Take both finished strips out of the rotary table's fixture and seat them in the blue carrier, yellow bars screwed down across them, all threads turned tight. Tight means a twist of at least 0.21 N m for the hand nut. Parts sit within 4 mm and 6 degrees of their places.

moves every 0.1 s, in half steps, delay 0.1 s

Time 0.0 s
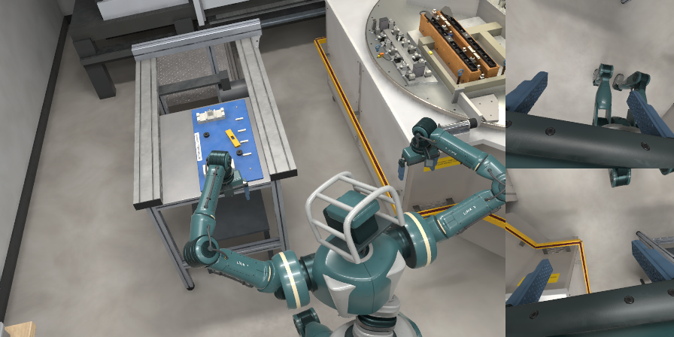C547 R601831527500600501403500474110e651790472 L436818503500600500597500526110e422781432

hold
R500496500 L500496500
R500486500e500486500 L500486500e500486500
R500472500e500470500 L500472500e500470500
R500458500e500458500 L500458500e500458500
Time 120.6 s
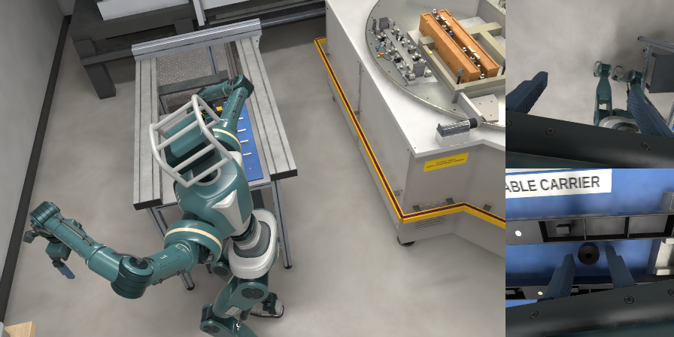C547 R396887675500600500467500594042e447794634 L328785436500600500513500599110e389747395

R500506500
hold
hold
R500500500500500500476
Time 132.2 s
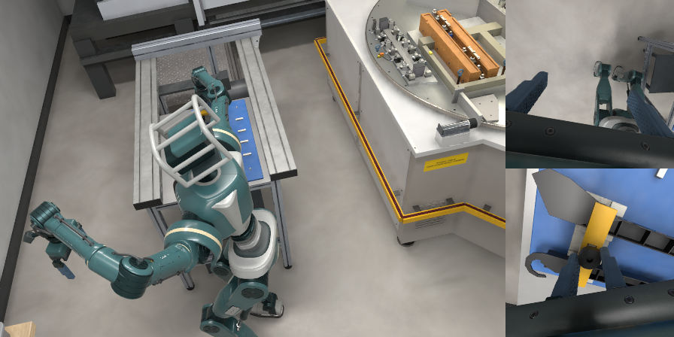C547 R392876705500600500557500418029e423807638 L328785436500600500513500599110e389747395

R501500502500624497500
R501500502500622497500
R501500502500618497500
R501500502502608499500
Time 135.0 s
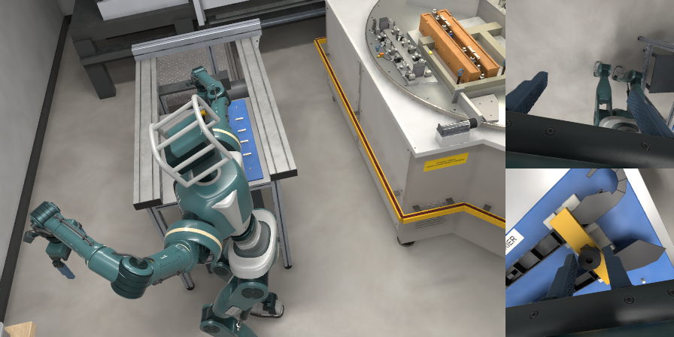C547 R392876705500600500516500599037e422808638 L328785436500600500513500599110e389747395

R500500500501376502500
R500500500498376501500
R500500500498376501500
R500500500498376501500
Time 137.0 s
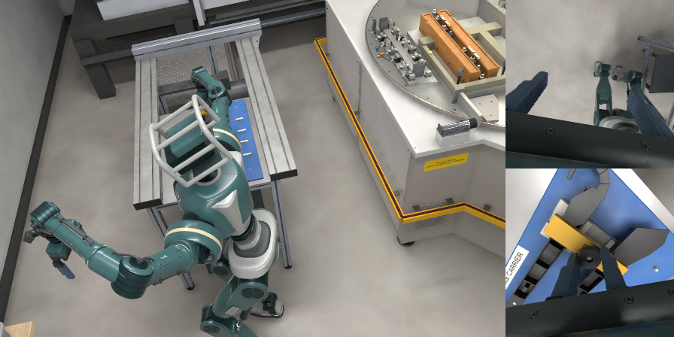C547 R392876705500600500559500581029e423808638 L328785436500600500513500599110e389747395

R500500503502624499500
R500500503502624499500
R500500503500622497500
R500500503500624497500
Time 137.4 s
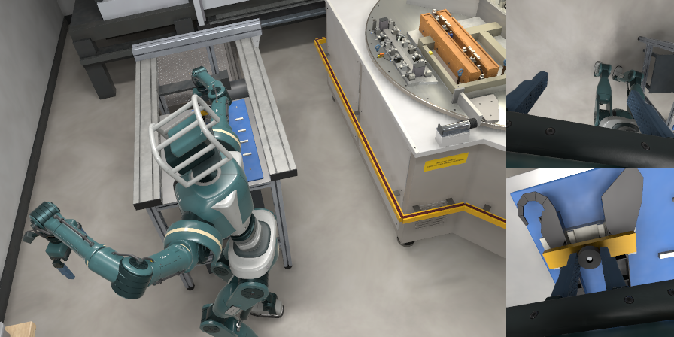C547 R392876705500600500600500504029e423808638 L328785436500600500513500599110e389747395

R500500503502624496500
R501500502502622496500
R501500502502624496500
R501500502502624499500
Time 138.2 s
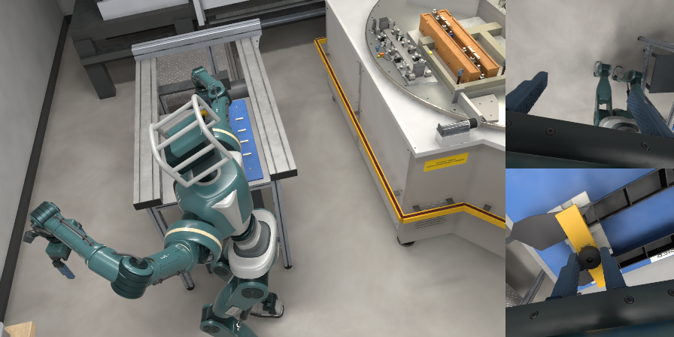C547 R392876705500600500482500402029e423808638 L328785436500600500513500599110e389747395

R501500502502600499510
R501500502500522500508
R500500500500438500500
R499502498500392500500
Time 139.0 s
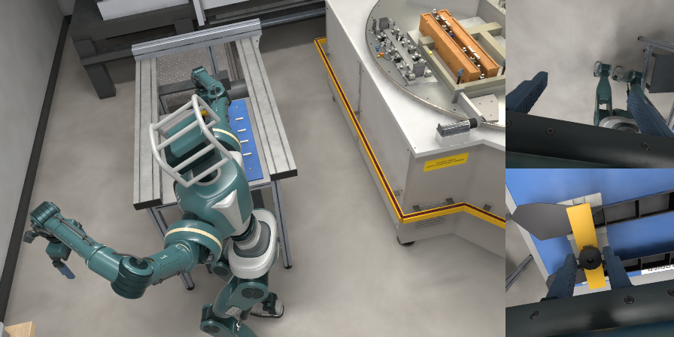C547 R392876705500600500528500404037e422808638 L328785436500600500513500599110e389747395

R500500500500376503500
R500500500500378500500
R500500500500378500500e500490503
R500500500498378501500
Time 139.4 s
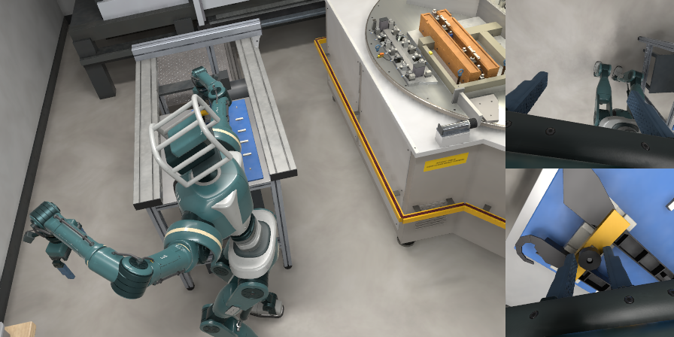C547 R392876705501600500592499462037e423808638 L328785436500600500513500599110e389747395

R501498502500374503500
R500500500498374501500
R500500500498376501500
R497502500498376501500
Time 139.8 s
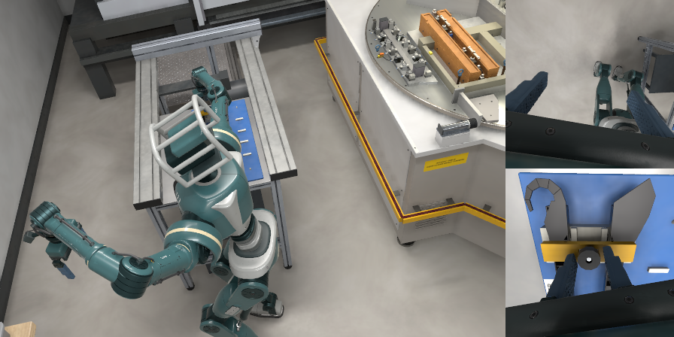C547 R392876705501600500587500549037e422807638 L328785436500600500513500599110e389747395

R500502500501376502500
R500500500500378503500
R501498502498378501500
R500500500498376501500
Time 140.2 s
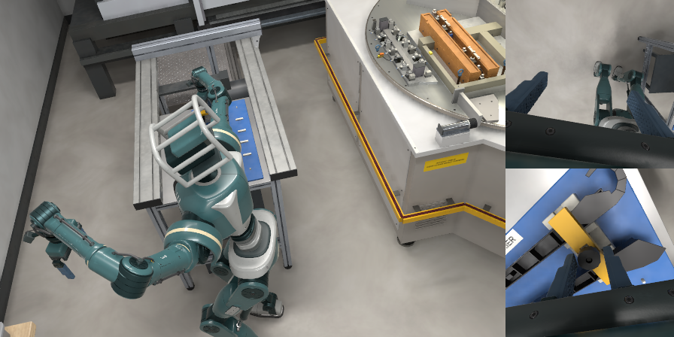C547 R392876705500600500516500599037e423807638 L328785436500600500513500599110e389747395

R500500500498376501500
R500500500501378502500
R499500498500378503500
R500500500498376501500
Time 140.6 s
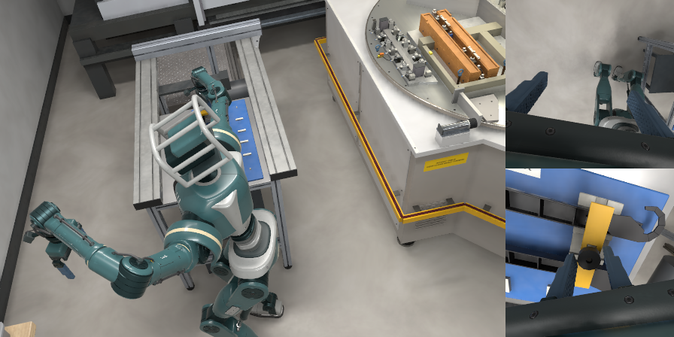C547 R392876705500600500433500574037e423807638 L328785436500600500513500599110e389747395

R500500500500378500500
R500500500500382500500
R502500499498394501500
R500500500498432501500
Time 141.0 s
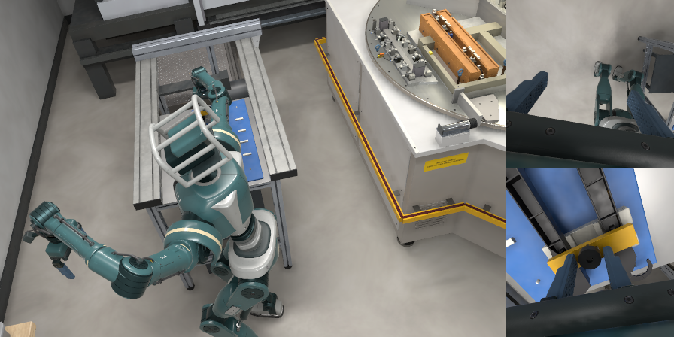C547 R392876705500600500400500496037e423807638 L328785436500600500513500599110e389747395

R500500500500474500500
R500500500
hold
R500500500500508500483
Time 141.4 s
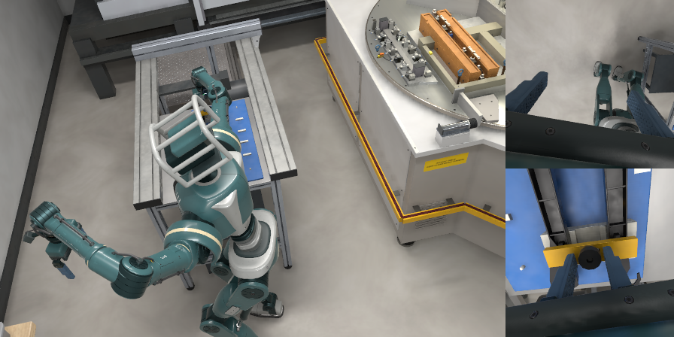C547 R392876705500600500403500476037e423808638 L328785436500600500513500599110e389747395

R500500500500546500500
R500500500500588500500
R500500500502612499500
R500500500502620499500
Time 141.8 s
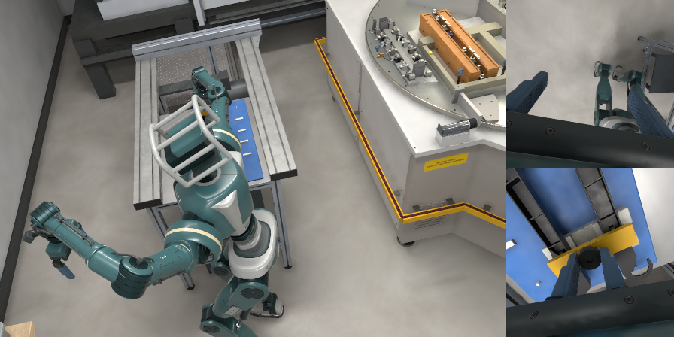C547 R392876705500600500402500518029e423808638 L328785436500600500513500599110e389747395

R500500500500622497500
R500500500499624498500
R500500500502624499500
R500500500502624499500
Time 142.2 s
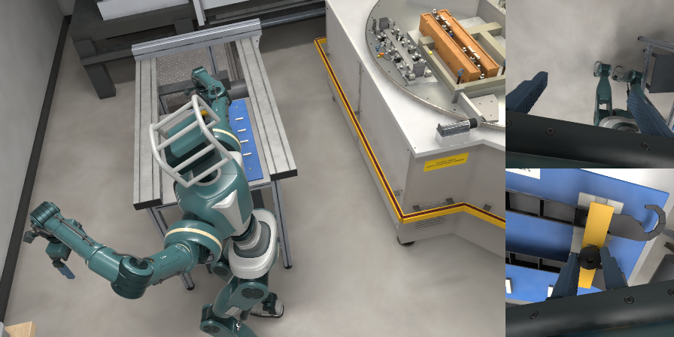C547 R392876705500600500452500588029e423808638 L328785436500600500513500599110e389747395

R500500500500624497500
R500500500502622499500
R500500500502622499500
R500500500502624499500
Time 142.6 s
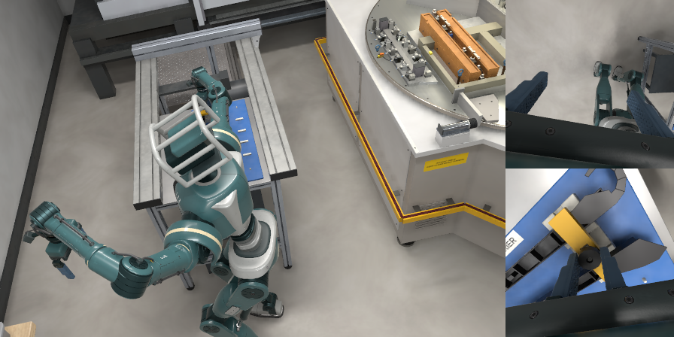C547 R392877705500600500539500592029e423808638 L328785436500600500513500599110e389747395

R500500500502624499500
R501500502500624497500
R501500502500624497500
R501500502500624497500
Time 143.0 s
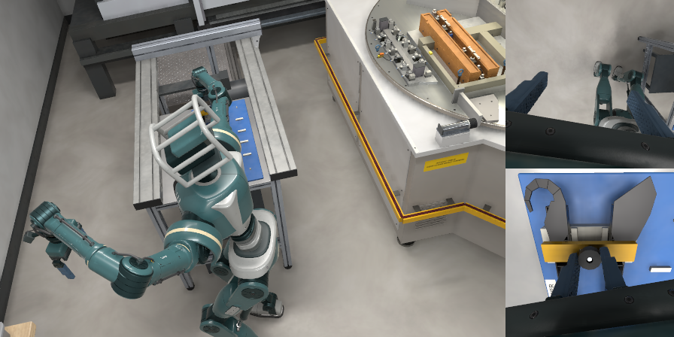C547 R392877705500600500596500526029e423808638 L328785436500600500513500599110e389747395

R501500502500622497500
R501500502502622496500
R501500502502624496500
R501500502500624497500
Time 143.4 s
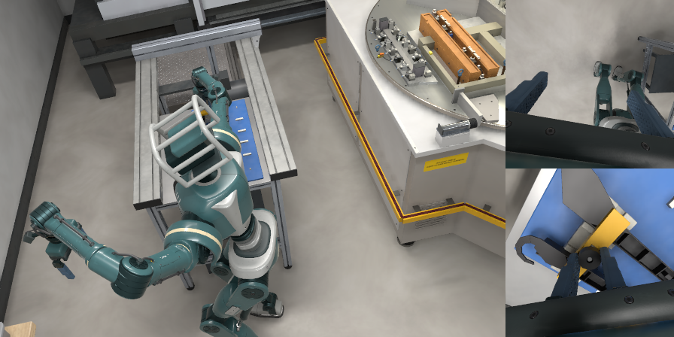C547 R392877705500600500581500441029e422808638 L328785436500600500513500599110e389747395

R501500502500624497500
R501500502500624497500
R500500500502624499500e500492503
R500500500502622499500
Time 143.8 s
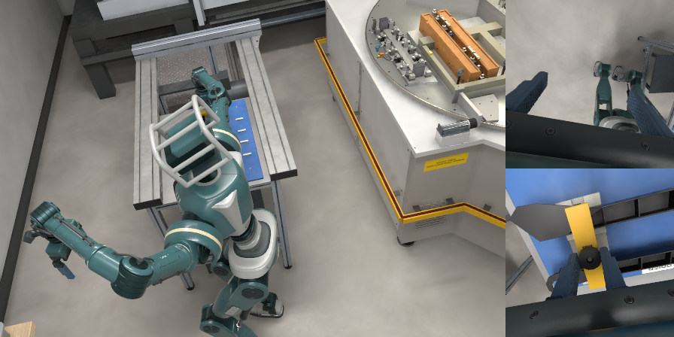C547 R392877705500600500504500400029e422808638 L328785436500600500513500599110e389747395

R501500502502618499500
R501500502500600497510
R501500502500522500508
R498500501500438500500
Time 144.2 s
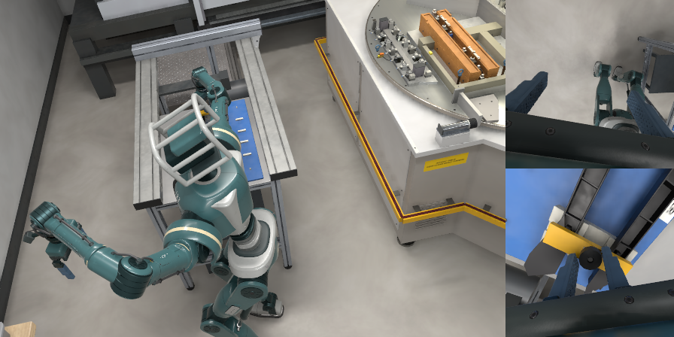C547 R392877705500600500435500424037e422807638 L328785436500600500513500599110e389746395

R500500500500392500500
R499500498500380500500
R500500500501378502500
R500500500498376501500
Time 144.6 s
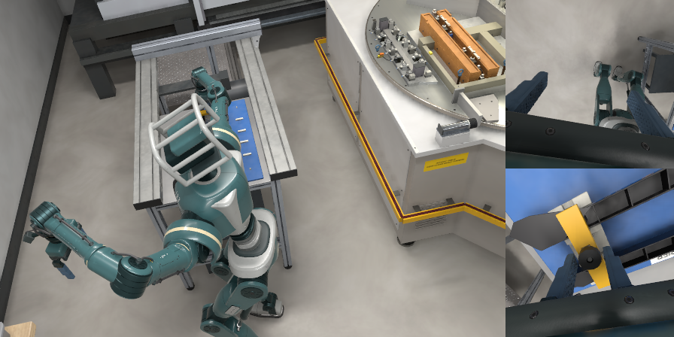C547 R392877705500600500506500400037e422808638 L328785436500600500513500599110e389746395

R500500500498376501500
R498500501498376501500
R501500502501376502500
R500500500500378503500
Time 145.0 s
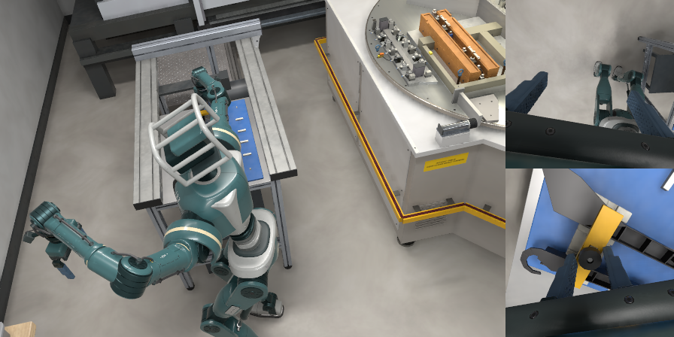C547 R392877705500600500582500443037e422808638 L328785436500600500513500599110e389746395

R500500500498378501500
R499500498500376500500
R500500500500376500500
R501500502498378501500
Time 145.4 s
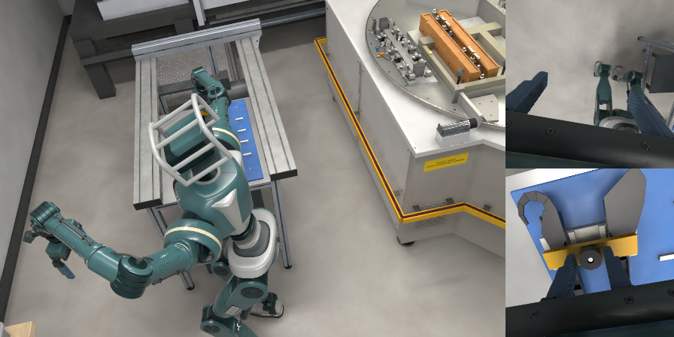C547 R392877705500600500596499529037e422808638 L328785436500600500513500599110e389746395

R498502501498378501500
R500502500500376503500
R502500499500376503500
R500498500498378501500
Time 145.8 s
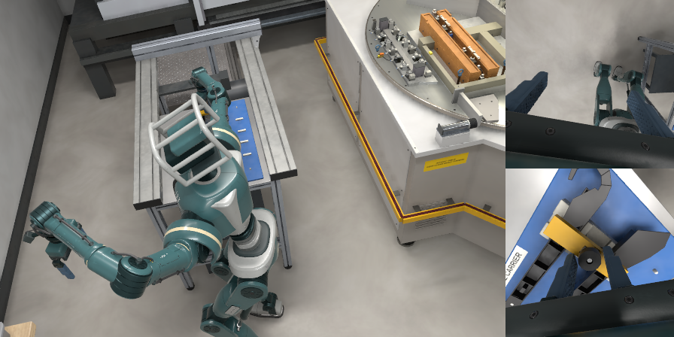C547 R392877705500600500537500593037e422808638 L328785436500600500513500599110e389746395

R500498500500378500500
R500500500500376500500
R501500502498376501500
R500502500498378501500
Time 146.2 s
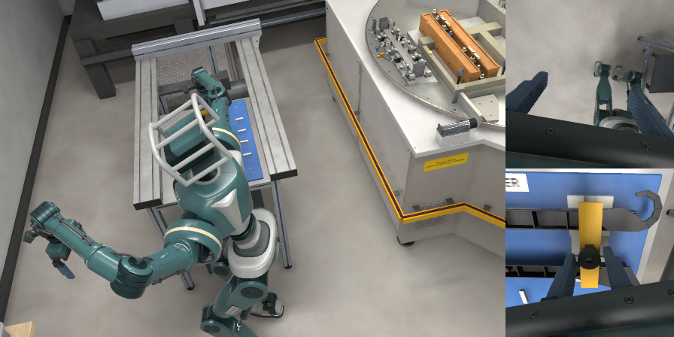C547 R392877705501600500451500587037e423808638 L328785436500600500513500599110e389746395

R499502498498378501500
R500500500498378501500
R500498500498382501500
R500500500498398501478
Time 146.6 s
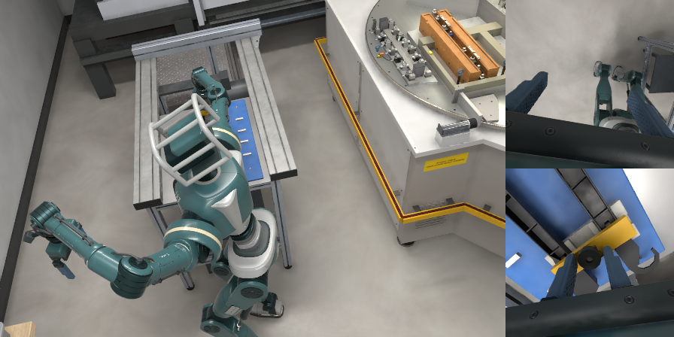C547 R392877705500600500401500517037e422809637 L328785436500600500513500599110e389746395

R502500499500464500500
R499500498500540500500
R500500500502588499500
R500500500502608499500
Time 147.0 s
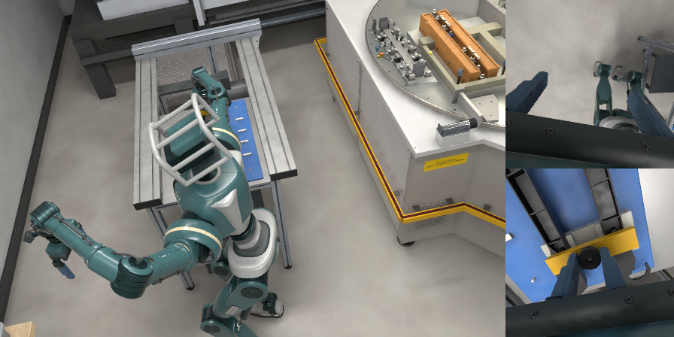C547 R392877705500600500400500508029e422808638 L328785436500600500513500599110e389746395

R500500500502614499500
R500500500500618500500
R500500500499616498500
R500500500500616497500
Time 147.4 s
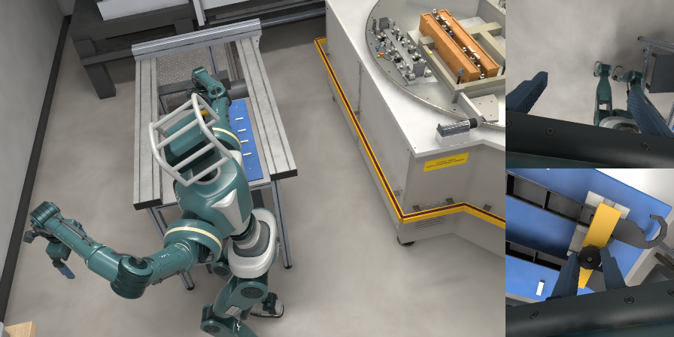C547 R392877705500600500439500579029e423808638 L328785436500600500513500599110e389746395

R500500500500616497500
R498500501502616499500
R498500501502616499500e501492502
R498500501502616499500
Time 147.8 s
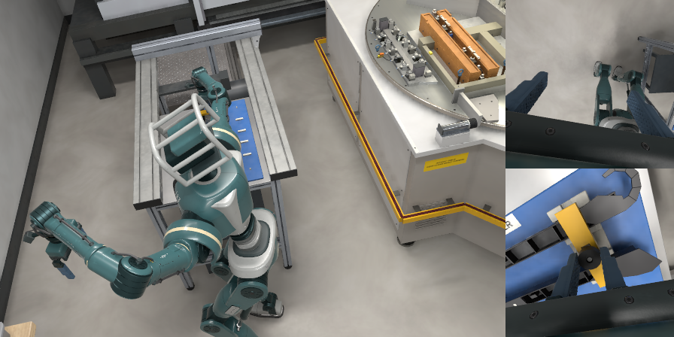C547 R392877705500600500518500598029e422809637 L328785436500600500513500599110e389746395

R498500501502620499500
R498500501502620499500
R500500503502616499500
R500500503503616498500
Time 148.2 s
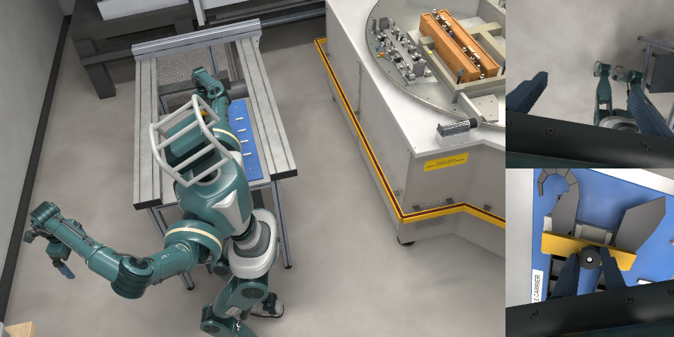C547 R392877705500600499586501551029e422808638 L328785436500600500513500599110e389747395

R500500503502616496500
R500500503500614497500
R500500503502604499500
R500500500502592499500
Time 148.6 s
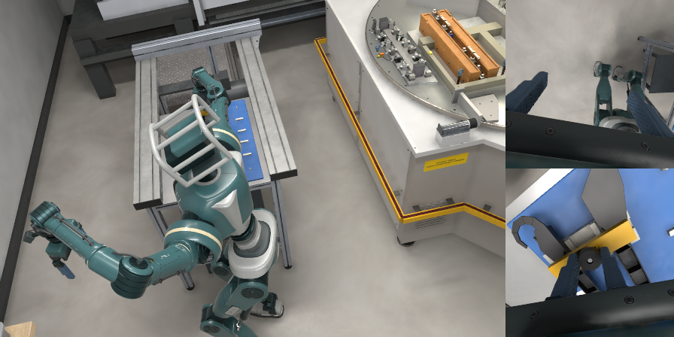C547 R392877705500600500596500472029e422808638 L328785436500600500513500599110e389747395

R499500498500586497500
R499500498499584498500
R499500498500580500500
R497500500500574500500
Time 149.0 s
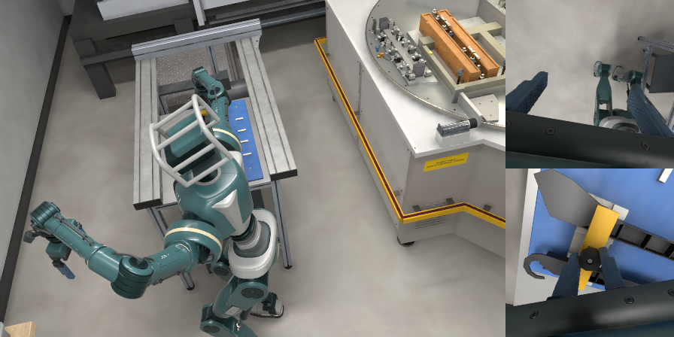C547 R392877705500600500563500422027e422808638 L328785436500600500513500599110e389747395

R498500501500564500500
R498500501500552500500
R498500501502532499500
hold
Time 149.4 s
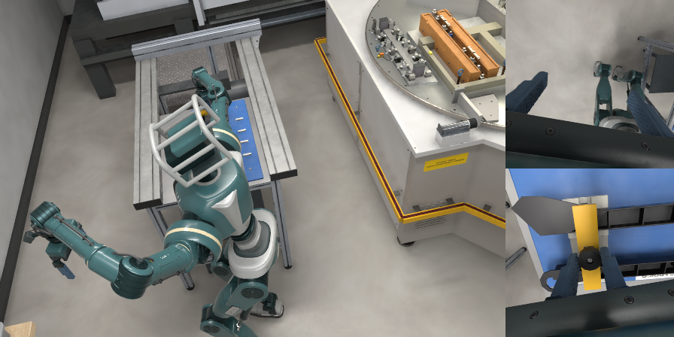C547 R392877705500600500526500404029e422808638 L328785436500600500513500599110e389747395

hold
hold
R498500501500524500500
R498500501500546500500
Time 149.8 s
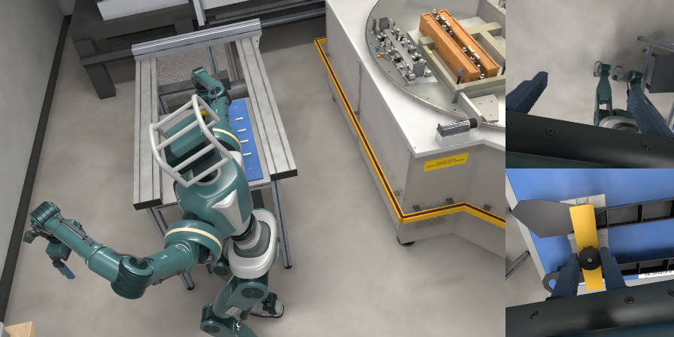C547 R392877705501600500523500403029e423808638 L328785436500600500513500599110e389747395

R498500501500554500500
R500500500500548500500
R501500502500528500500
R501500502500512500500
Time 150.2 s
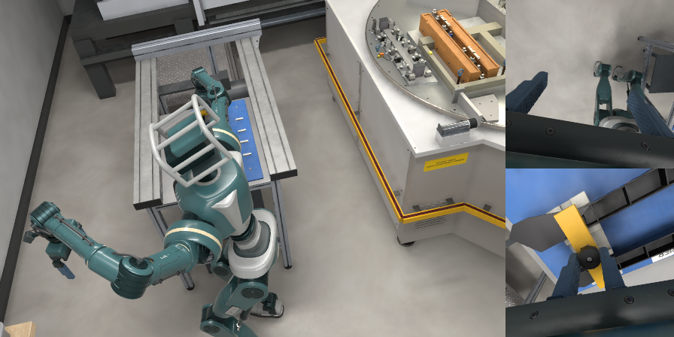C547 R392877705500600500489500401027e422808638 L328785436500600500513500599110e389747395

R503500500500506500500
hold
hold
R503500500500504500515
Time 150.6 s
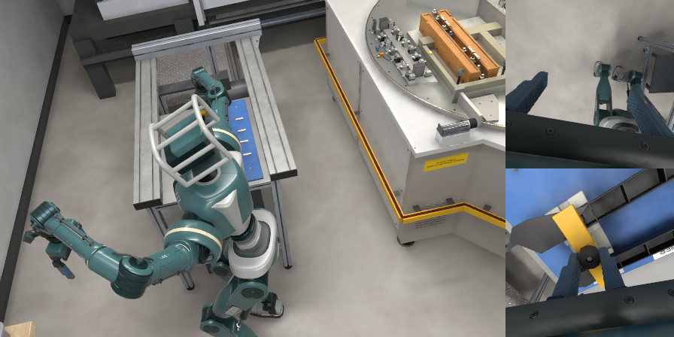C547 R392877705500600500487500401027e422808638 L328785436500600500513500599110e389747395

hold
hold
hold
R497500500500500500518
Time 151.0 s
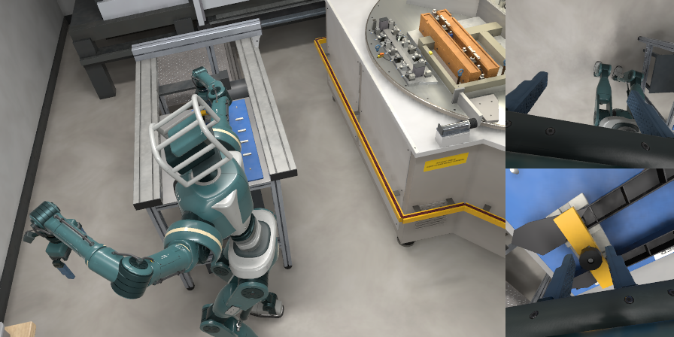C547 R392877705500600500486500401042e423807638 L328785436500600500513500599110e389747395

R497490500
R499476498
R501452489499498498500
R503430475
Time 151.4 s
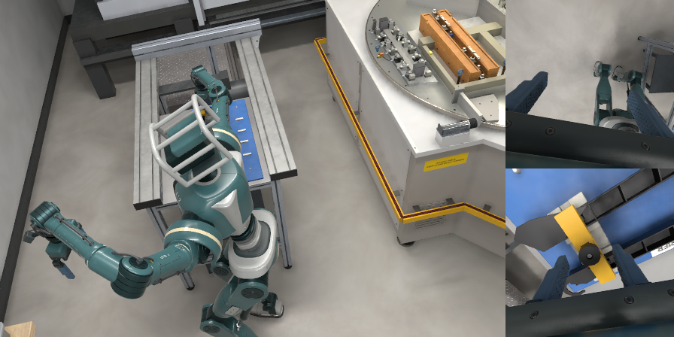C547 R392873705500600500486500401060e424806638 L328785436500600500513500599110e389747395

R507414457500498500500
R510408441e588452490
R511408433e580466486
R509414437e562476485
